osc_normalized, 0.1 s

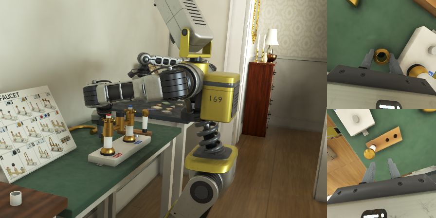R 391 -346 182, 0 0 -100, 98 -19 0, 35. L 470 -116 37, 7 -28 -96, -96 -26 0, 41. Base. Camera -290 1269 502, 32 -92 -20, -94 -34 6

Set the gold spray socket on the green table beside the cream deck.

[0.000, 0.000, 0.000, 0.000, 0.000, 0.000, 0.36, -0.001, -0.001, -0.009, 0.004, 0.007, 0.000, 0.43, 0.000, 0.000, 0.000]
